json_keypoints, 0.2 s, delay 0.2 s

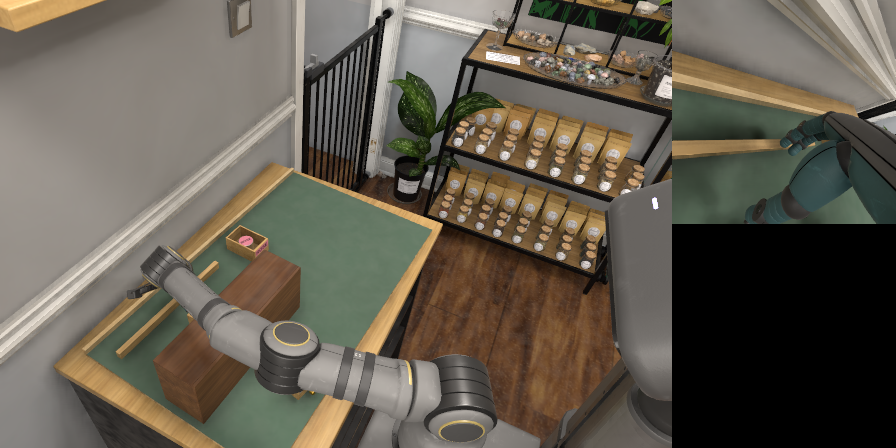R 660 -77 60, -14 -3 -99, 60 -80 -6, 66, tips 12 0 105, 18 79 106, 3 79 105. Base. Camera 100 429 939, 29 -68 -68, -89 -45 7
{"arm": {"points": [677.4, -73.0, 179.0, 634.4, -42.4, 63.0, 685.9, -111.3, 57.7], "thumb": [12.5, 0.0, 104.8], "index": [17.5, 78.7, 105.7], "middle": [3.5, 78.8, 105.2]}, "base": [0.0, 0.0, 0.000]}

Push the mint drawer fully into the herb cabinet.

{"arm": {"points": [648.0, -73.1, 176.6, 592.5, -41.6, 66.3, 643.0, -110.2, 54.8], "thumb": [12.5, 0.1, 104.8], "index": [17.4, 78.6, 105.8], "middle": [3.5, 78.9, 105.2]}}
